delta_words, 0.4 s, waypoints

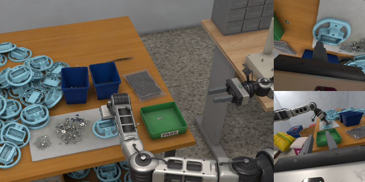R 335 1169 1295, -96 0 -29, -29 -1 96, 38. L -54 1254 1252, -15 86 50, -96 0 -29, 0. Camera 1304, 2 66 75, 100 -3 0

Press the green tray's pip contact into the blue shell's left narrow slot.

R left 1 down 1 away 1 tipaway 0 L left 1 up 8 near 1 tipnear 1
